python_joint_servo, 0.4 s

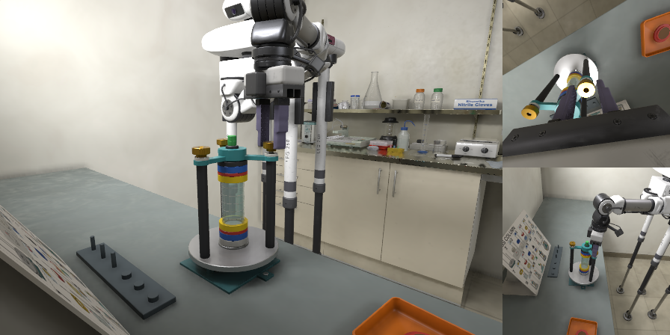R joints -85 113 95 72 67 92 -150, 650 439 243, 1 0 -100, 29 96 0, 36. Torso joints 677. Base. Camera 1073 735 302, -76 -62 -20, -63 78 0
arm.servo_j([-1.479, 1.974, 1.654, 1.265, 1.161, 1.608, -2.622])
arm.gripper.move(0.036)
torso.move(0.677)
base.move(0.000, 0.000, 0.000)

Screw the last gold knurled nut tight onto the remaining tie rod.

arm.servo_j([-1.478, 1.975, 1.656, 1.260, 1.158, 1.610, -2.642])
arm.gripper.move(0.019)
